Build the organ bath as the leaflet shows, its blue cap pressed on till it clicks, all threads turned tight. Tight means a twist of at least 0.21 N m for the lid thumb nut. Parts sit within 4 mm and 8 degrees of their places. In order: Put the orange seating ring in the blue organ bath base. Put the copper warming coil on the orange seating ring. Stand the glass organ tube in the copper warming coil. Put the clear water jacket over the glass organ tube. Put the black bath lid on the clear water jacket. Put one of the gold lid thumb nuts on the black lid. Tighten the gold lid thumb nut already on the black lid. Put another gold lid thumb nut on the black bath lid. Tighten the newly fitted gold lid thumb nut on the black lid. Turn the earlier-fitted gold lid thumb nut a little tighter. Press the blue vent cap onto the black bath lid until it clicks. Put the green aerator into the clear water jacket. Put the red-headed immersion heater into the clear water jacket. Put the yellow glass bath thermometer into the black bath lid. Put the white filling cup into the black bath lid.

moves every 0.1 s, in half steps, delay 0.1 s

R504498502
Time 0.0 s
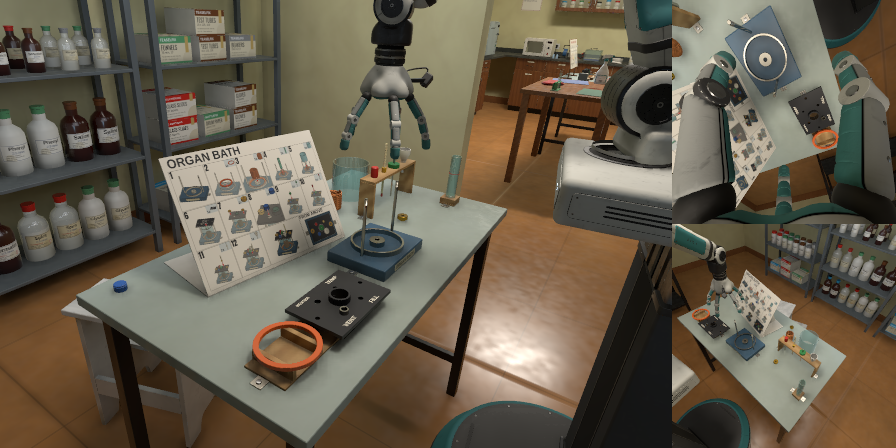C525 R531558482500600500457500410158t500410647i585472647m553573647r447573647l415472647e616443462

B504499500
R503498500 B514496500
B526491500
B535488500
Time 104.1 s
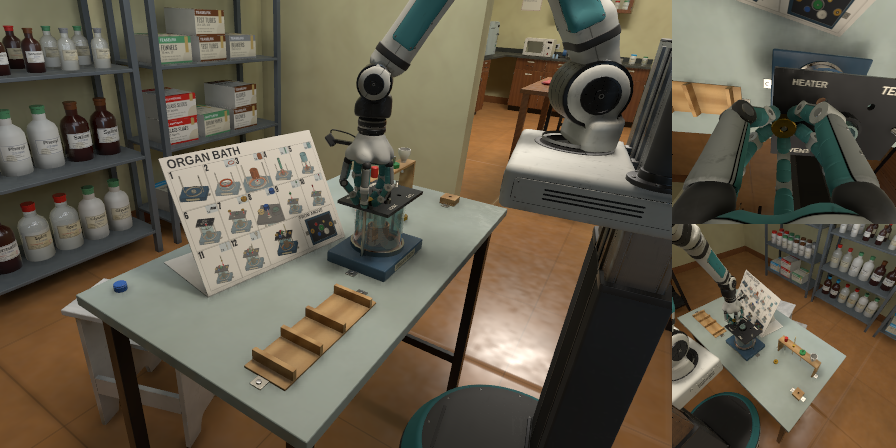C525 R525593485500600499598500520027t500478647i520494647m512518647r487517647l480493647e586449478

R503498500501396502500t500497500i502499500m502502500r498502500l497500500
R503498500500394500500t500496500i504498499m502503500r498503500l496500499
R503500500500394500500
R501500502500394500500
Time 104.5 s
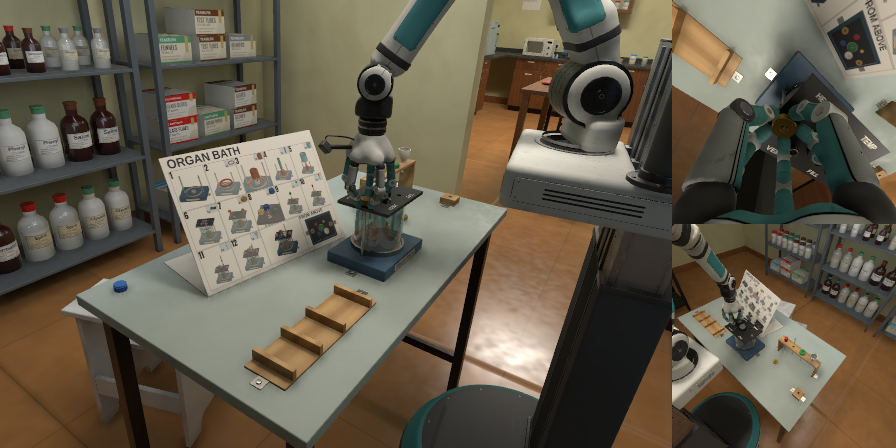C525 R525593485500600500558500581032t500475647i523493646m514520647r486519647l477492647e586449478

R504498502500394500500
R504498502500394500500
R503498500500394500500m500500499
R501498502500394500500
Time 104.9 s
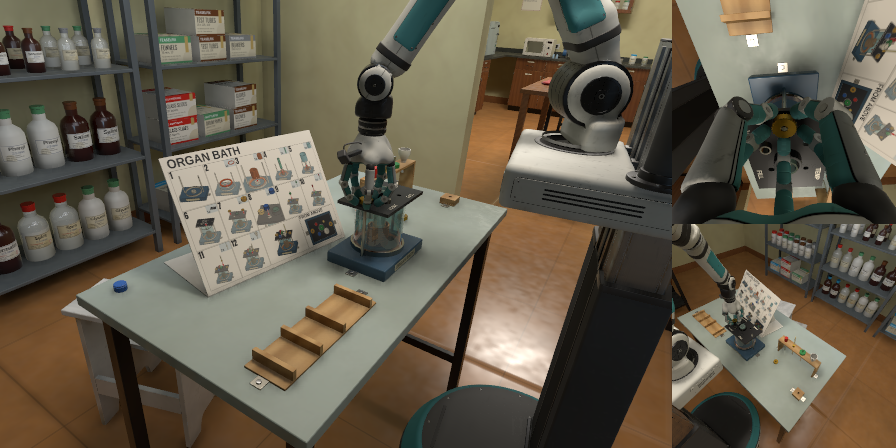C525 R526593485500600501483499599035t500474647i525492646m515521647r485520647l476492647e586449477

R501498502500394500500
R503498500500394500500
R503498500499410498500t500504499i498501500m499497500r502497500l503501500
R503498500500448500500t500508499i495502500m497495500r504495500l506502500
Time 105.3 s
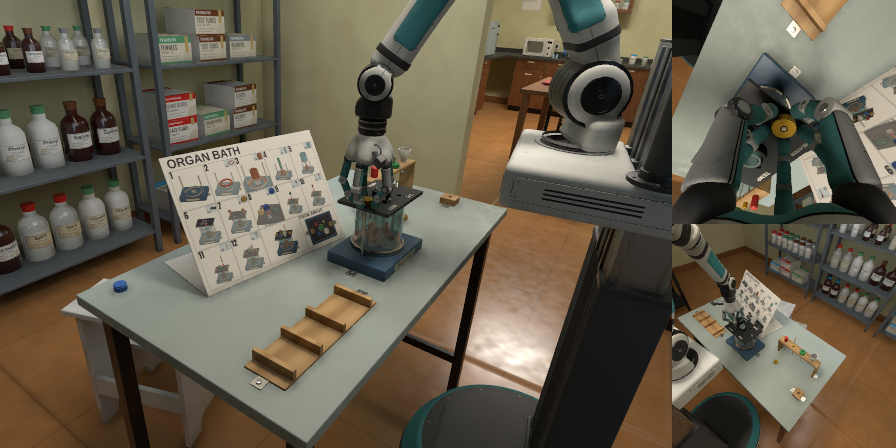C525 R525593485500600501419500559034t500474647i525492646m515521646r485520647l476492647e586449478

R501498502500478500500t500511500i492503501m495492500r506492500l509503500
R503498500500490500500t500504500i490503500m497496500r503496500l505502500
R503498500500514500500t500498500i495501500m500500499r500500499l500500499
R503500500500558500500t500505497i496501497m496495496r504495496l506502496
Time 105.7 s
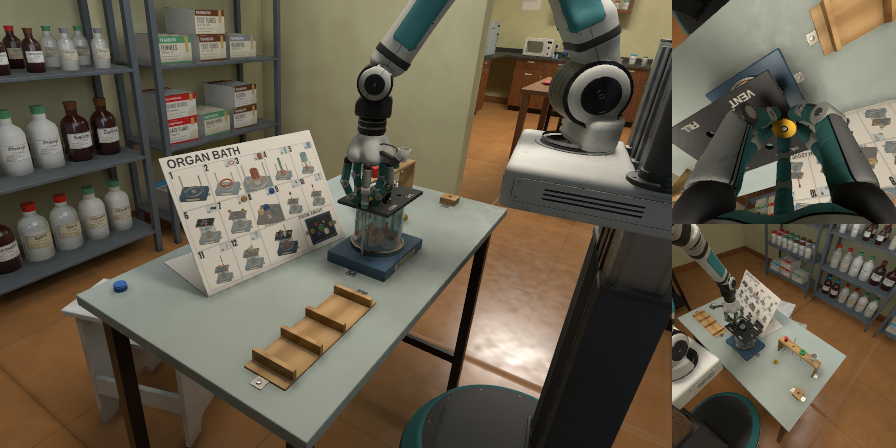C525 R525593485500600500411500545025t500480648i520494648m513517648r488516648l480493648e586449477

R502500503500594500500t500510495i491503493m492490493r508489493l512504493
R502500503500606500500t500511495m491489494r508488493l513504494
R504498502500608500500t500511495i488505493m490489493r508487493l514504494
R503498500501608502500t500512494i487506493m489488492r508486492l514505493
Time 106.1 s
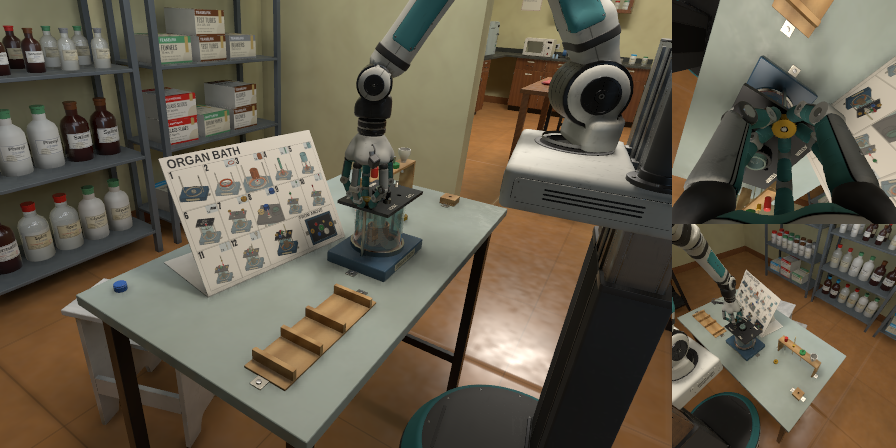C525 R525593485501600500457500590024t500480647i519493646m513516646r489516646l481494646e586449478

R503498500501608502500t500513494m489487492
R503498500500606500500r508485492l514505492
R502498503498608501500t500512494
R502498503500608500500
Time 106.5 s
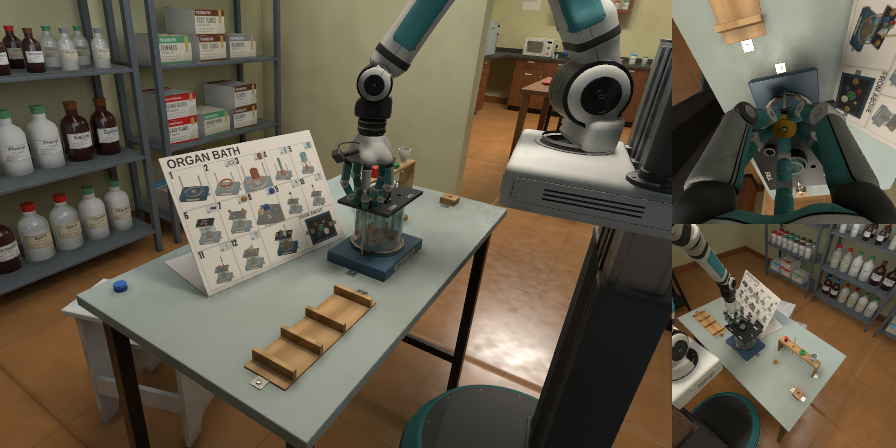C525 R525593485501600500534500594023t500481647i519494646m513516647r489516647l482494646e586449478

R504498502501608502500
R503498500501606502500
R503498500500606500500
R504498502500594500500
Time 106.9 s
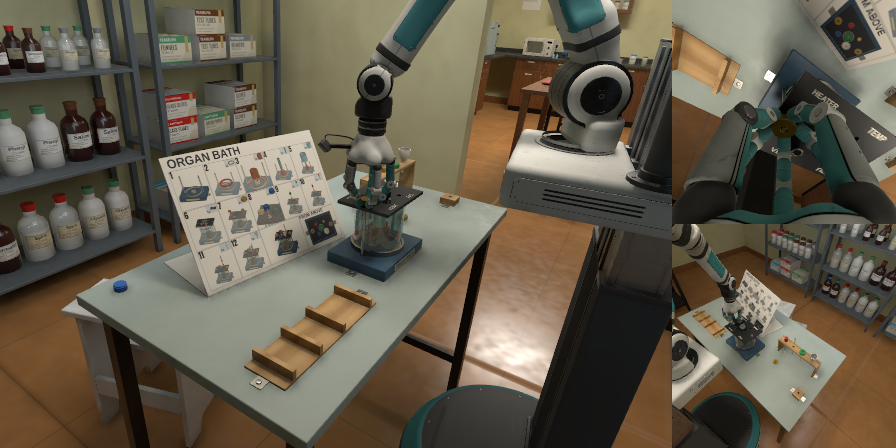C525 R525593485500600500591500542023t500481647i519494646m513516647r489516647l482493646e586449478

R504498502500556500500
hold
hold
Rt500511494i488505493m490489492r508487492l513506493
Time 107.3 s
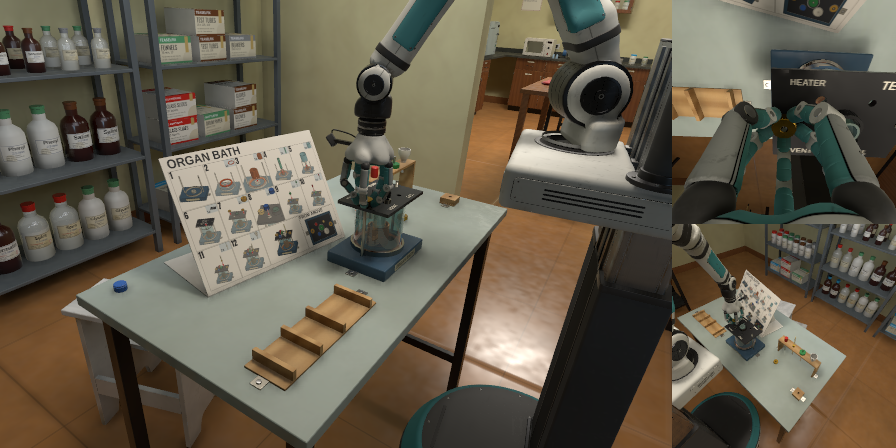C525 R525593485500600499600500508024t500480647i519494646m512516647r488516647l481493647e586449478

Rt500505498i495502497m495495497r504494497l506503497
Rt500499500i501500500m500500501r500500501l500499500
Rm501500500r500501500
R503498500m501501500r500501500l499500500
Rt500500499i501500499r499501499
Rt500499499i502499499m501502499r499501499l498500499
Rt500494499i506498500m503505499r496505499l495499499
Rt500491499i508497500m504506499r495507499l491498499
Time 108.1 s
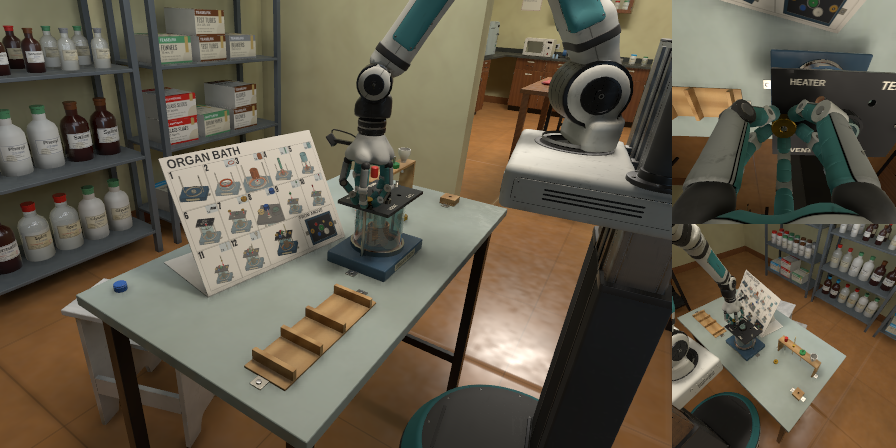C525 R525593485500600500600500508032t500475646i523492646m515520646r486519647l477492646e586449478

Rt500493500i506498501m503505500r496506500l494499500
Rt500497500r498503500
hold
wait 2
R504478502
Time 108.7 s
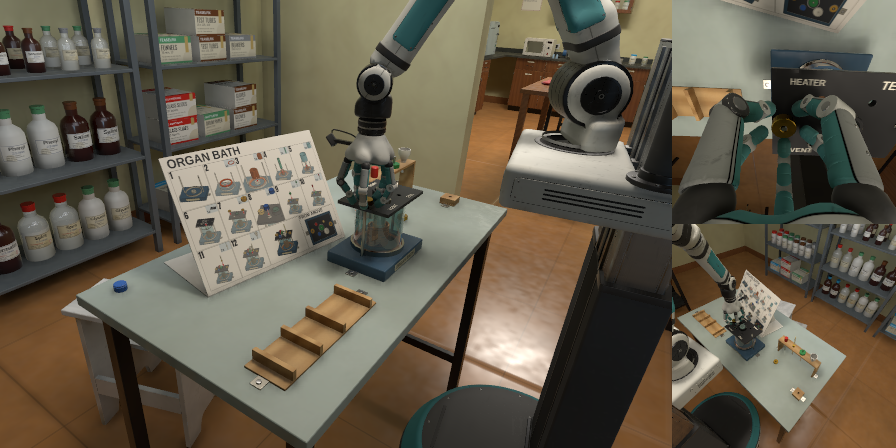C525 R525593485500600500600500508042t500470646i528491647m517523646r483523646l472491646e586449478

R507458507500498500500i501500500m500501500r499501500l499500500
R528452532500480500500
R549460556500460500500
R560474570500442500500
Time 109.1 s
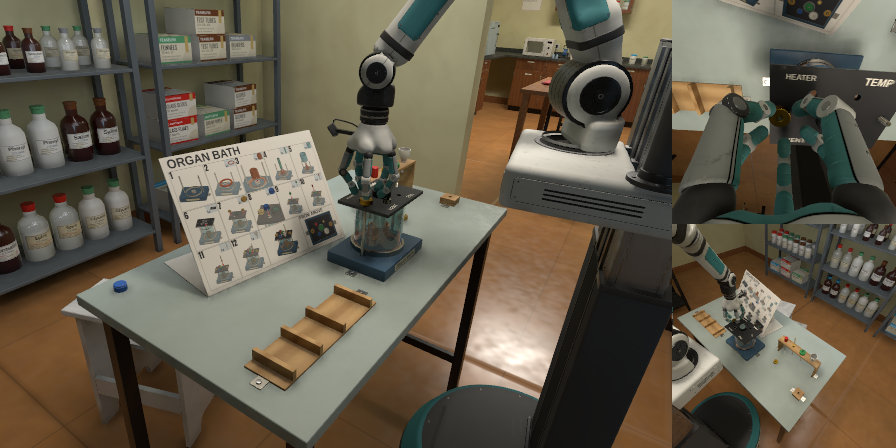C525 R529586490500600500598500518043t500470646i528491647m517524646r482524646l472491646e596445479

R560486570500428500500
R558494571500422500500
R557496573502420499500
R553498575502420499500
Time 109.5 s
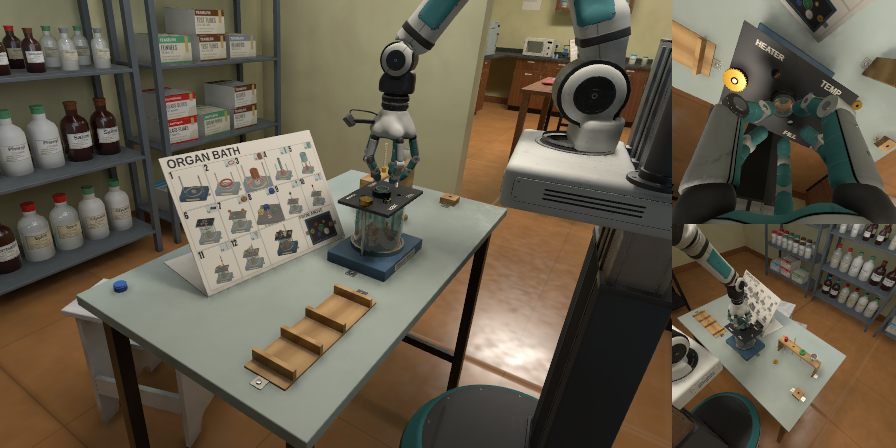C525 R541583505500600499576501565043t500470646i529491647m517524646r482524646l472491646e604442482

R548498578502420499500
R544496582500422500500
R538496584500422500500
R531498586503420500500
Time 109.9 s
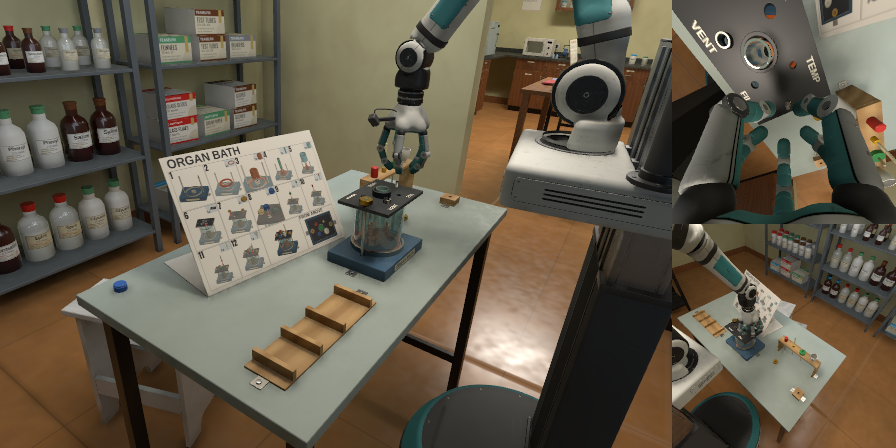C525 R552582524500600499521501598043t500470646i529491647m517524646r482524646l472491646e606442486

R527500586503420500500
R524506589502420499500
R522512590502418499500
R519532582502416499500
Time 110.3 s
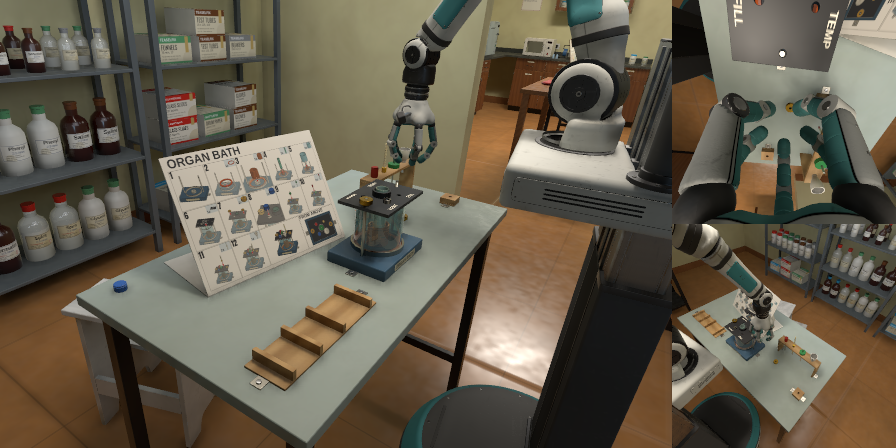C525 R556583540500600500470500595043t500470646i529491647m517524646r482524646l472491646e604445495

R517556572502412499500
R512578555502418499500
R507596537501434502500
R504602519501454502500
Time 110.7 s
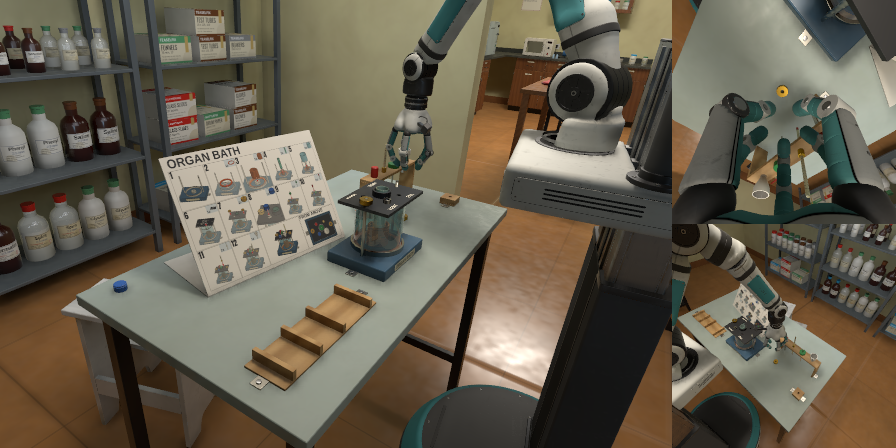C525 R559597554500600500421501561043t500470646i529491647m517524646r482524646l472491646e596453510

R503600505
R502586499503494500500
R502566496
R502544499
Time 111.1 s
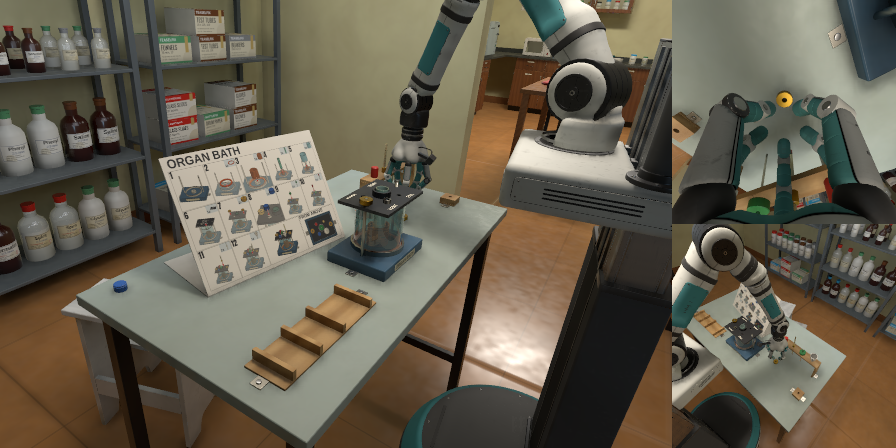C525 R560617556500600500413500549043t500470646i529491647m517524646r482524646l472491646e588464521

R502520499
hold
hold
hold
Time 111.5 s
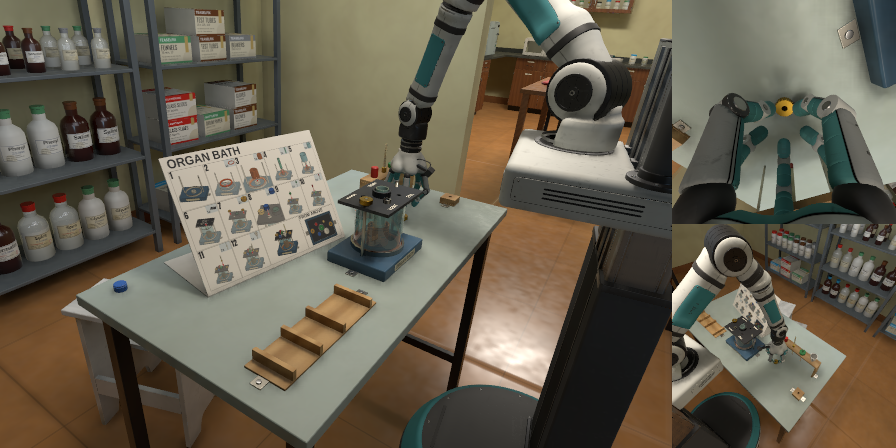C525 R560621556500600500413500549043t500470646i529491647m517524646r482524646l472491646e586466522

hold
hold
R500498497
hold
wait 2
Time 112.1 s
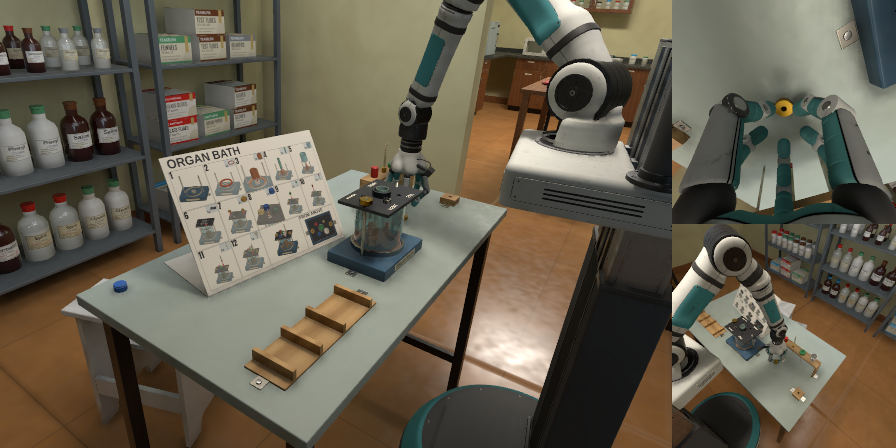C525 R559621555500600500413500549043t500470646i529491647m517524646r482524646l472491646e586466522

R500516500
R502534499
R502546499
R502546499t500501500i498500500m500499500r501499500l501500500
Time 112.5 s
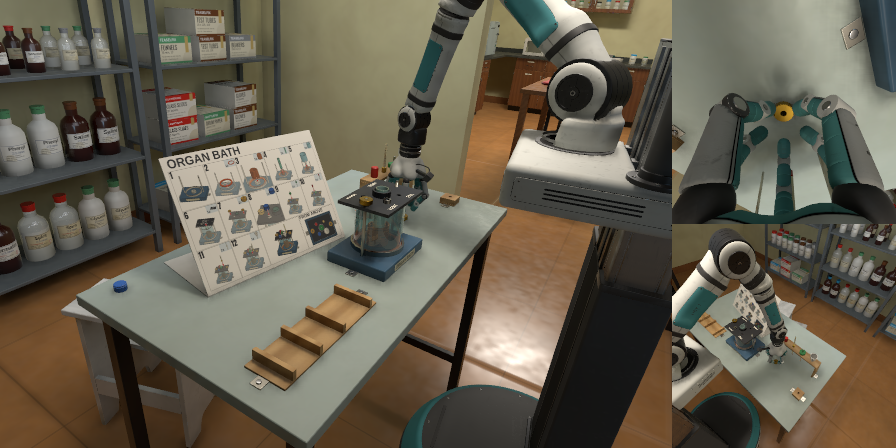C525 R559627555500600500413500549043t500470646i529491647m517524646r482524646l472491646e584470525

R502536499t500505500i495501500m498496500r503496500l504501500
R502526499t500508500i492503500m495493500r505493500l508502500
R502512499t500510500i490504500m494491500r506491500l510503500
Rt500511500i489504500m493491500r507490500l511504500
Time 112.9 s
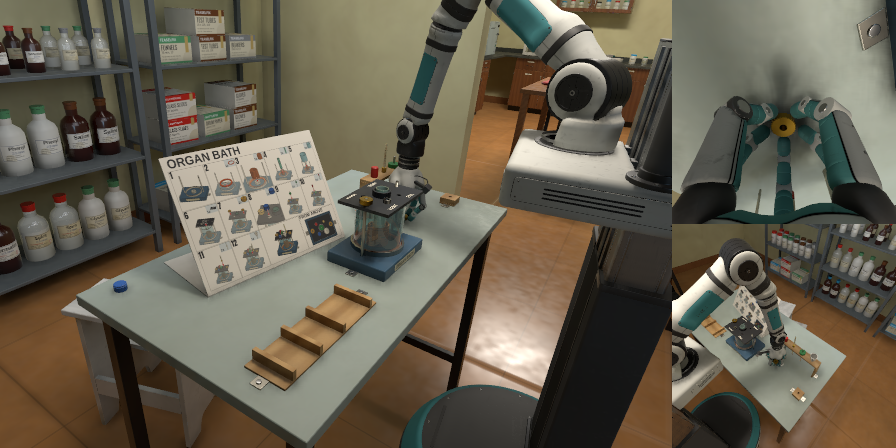C525 R559633555500600500413500549030t500477647i522493647m514519647r486519647l477493647e581475528

R502498499t500502499i497501499m498498499r502498499l502501499
Rt500504497i494502496m496494496r504494496l505502497
Rt500508494i489503492m492489491r508489491l511503492
Rt500510494i487504492m491488491r509488491l513504492
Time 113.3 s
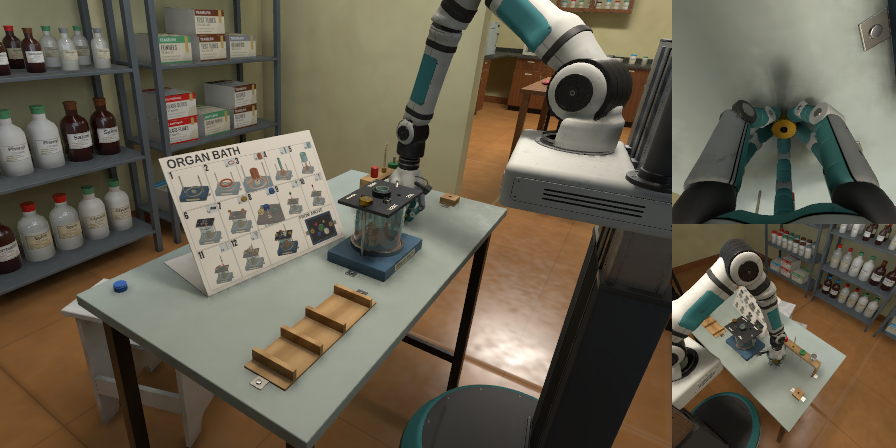C525 R559633555500600500413500549025t500479646i519494646m512517646r488516646l481494646e581475528

R503496500i488504493m492489493l512504493
R503490500r507490493l511504494
R502482499m493490494r507490494
R502474499
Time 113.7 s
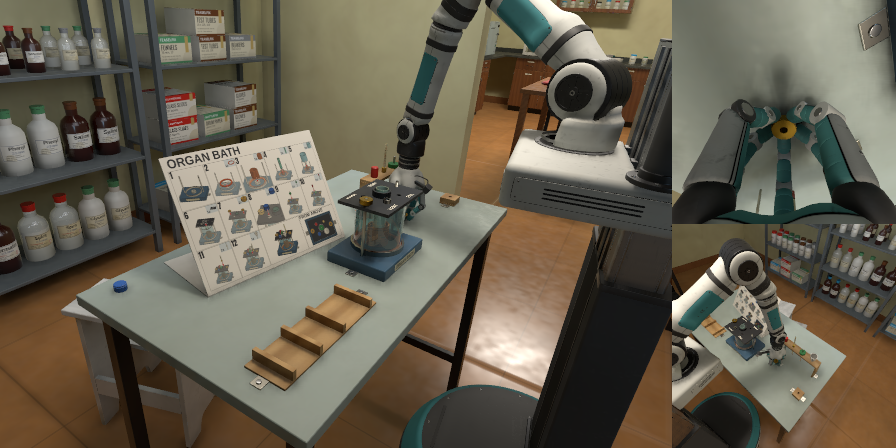C525 R559631555500600500413500549024t500480646i518494646m511516646r488516645l481493645e582474527

R502470499
R502464499
R500458500
R500452500m494489493
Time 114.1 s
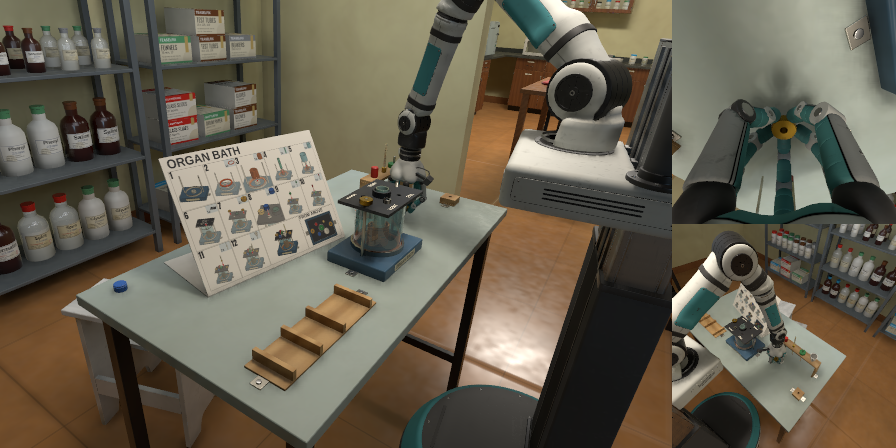C525 R559624556500600501413499549024t500480646i518494646m511516646r488516646l481493645e585468524

R502448499
R502446499
R502444499
R502444499
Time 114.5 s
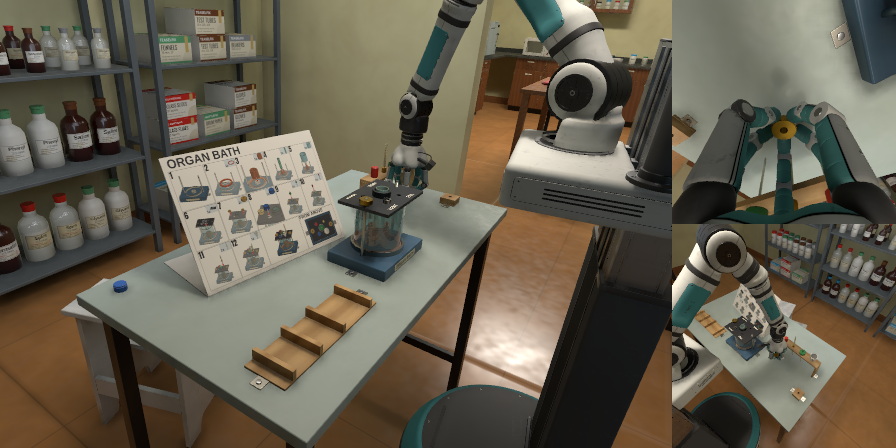C525 R559613555500600501413499549024t500480646i518494646m512516645r488516646l481494645e590461518

R502444499499496498500
R500446497499480498500
R498446494500458500500
R498446487500432500500
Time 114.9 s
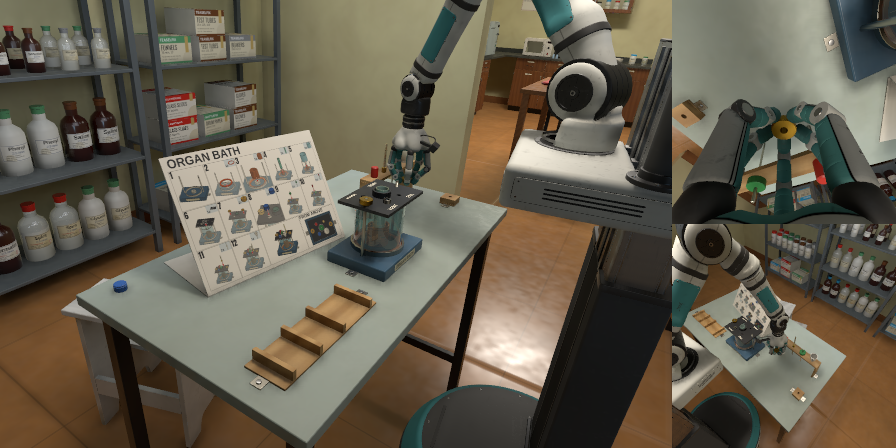C525 R559602555500600500406500535024t500480646i518494646m512516645r488516646l481494645e595454511

R496448481500412500500
R494452475500404500500i489504494r506489494l510504495
R491456470500402500500
R489462464500400500500
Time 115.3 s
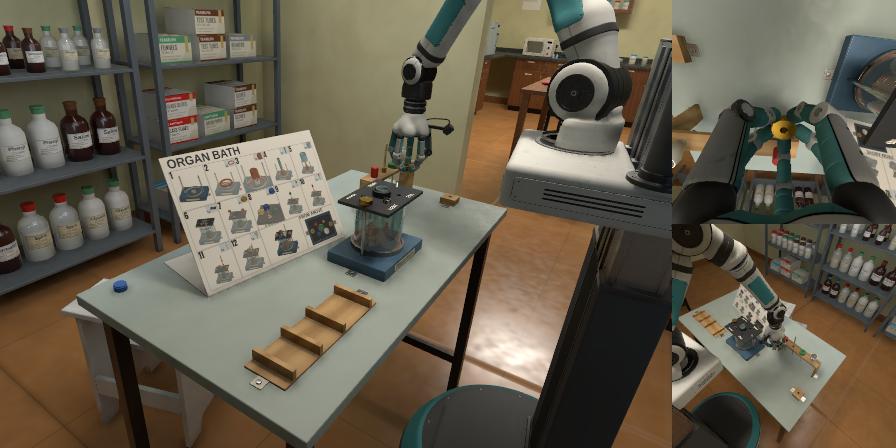C525 R557592550500600501405500468024t500480646i518494646m512516645r488516646l481494645e599449502

R488468459499400498500
R488472455499402498500
R486476453498402501500
R485480452498402501500
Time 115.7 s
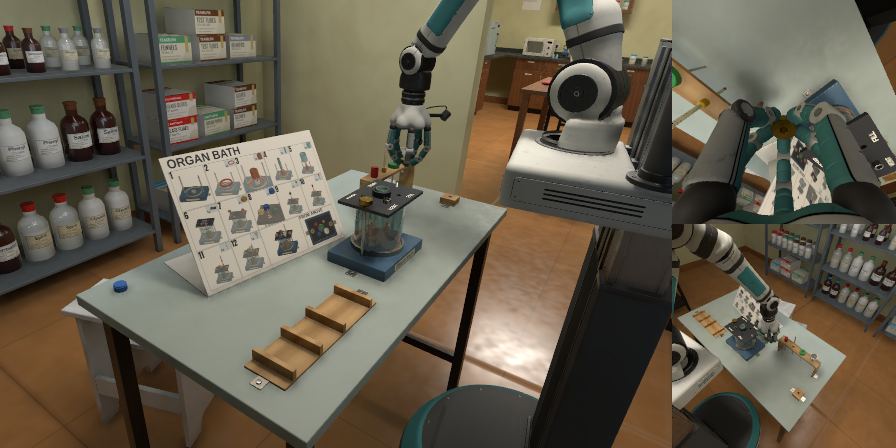C525 R554586540500600500451500413024t500480646i518494646m512516645r488516646l481494645e602445495

R485482452500402500500
R486486449500402500500
R486488449498402501500
R486490449498400501500
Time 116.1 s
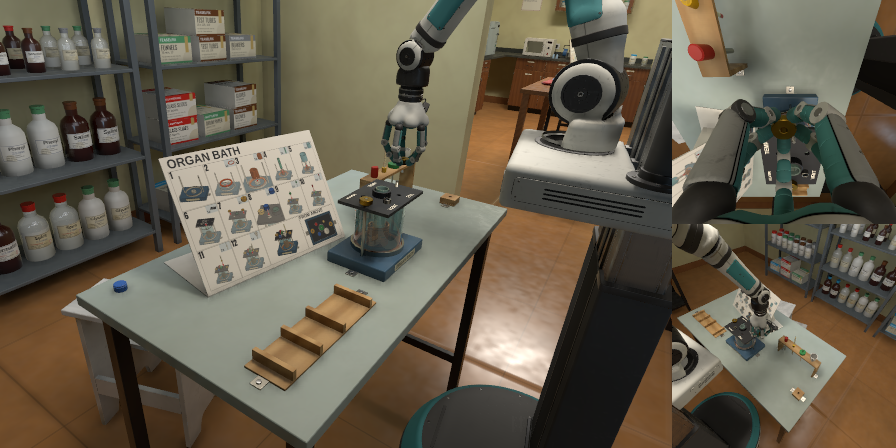C525 R551583530500600500522500402024t500480646i518494646m512516645r488516646l481494645e604443489

R485490452500404500500
R486496453500422500500
R487504458498444501500t500510495m495489494l511504494
R492516471498470501500
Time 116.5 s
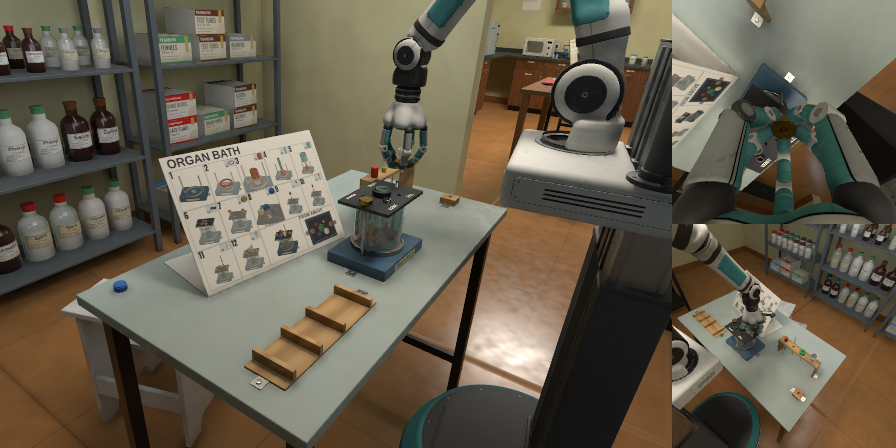C525 R547582519500600500572500431024t500480646i518494646m512516645r488516646l481494645e604443485

R497522485
R501520494
R502516499
R503508500
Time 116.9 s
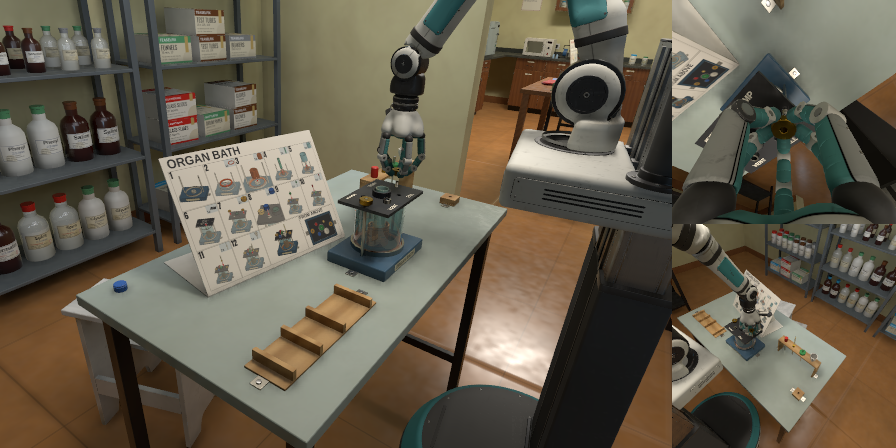C525 R546587517500600500575500434024t500480646i518494646m512516645r488516646l481494645e601444487

R503500500500500500500
R503498500
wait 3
R504498502
hold
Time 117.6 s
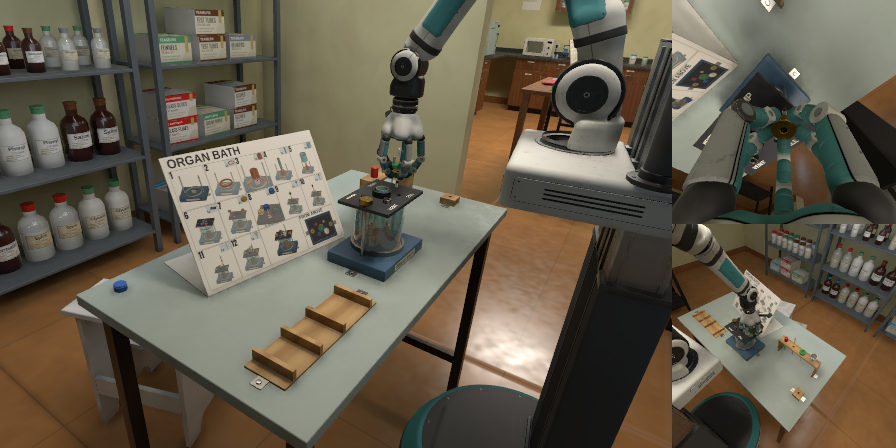C525 R546587517500600500575500434024t500480646i518494646m512516645r488516646l481494645e601444487

hold
hold
R503500500
R504504502
R504506502
